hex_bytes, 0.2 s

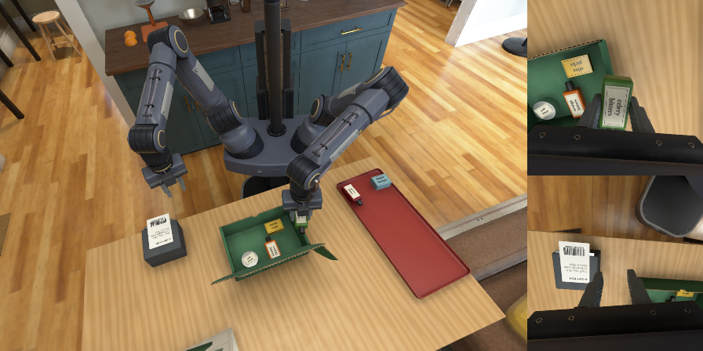R -316 690 500, 0 100 2, 87 -1 49, 35. L 67 774 441, 1 100 0, 100 -1 3, 39. Base. Camera 901, -5 78 62, 100 6 0

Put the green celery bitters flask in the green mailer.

800800800800800800ADC7D35228017F97F7699B27800800800
